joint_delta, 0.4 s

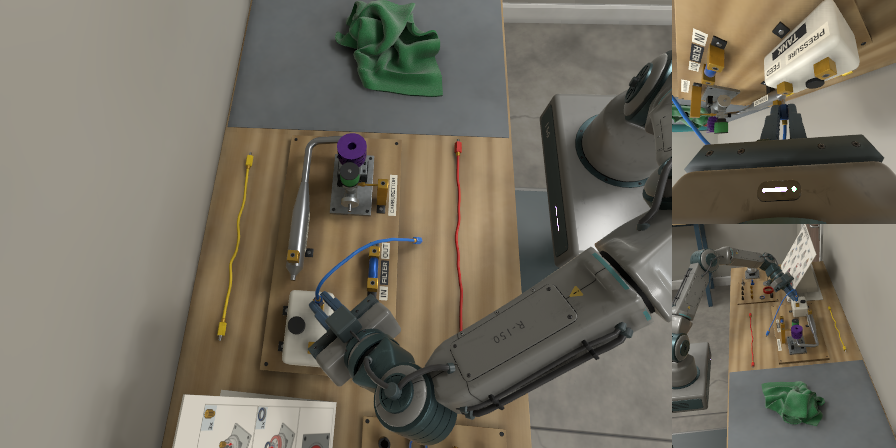R joints -65 51 -30 71 -32 66 105, 595 355 110, 55 -55 -63, 71 70 0, 12. Torso joints 469. Camera 528 467 759, 8 -35 -93, -100 -7 -6

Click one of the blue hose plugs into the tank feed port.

R503505501496501500498488
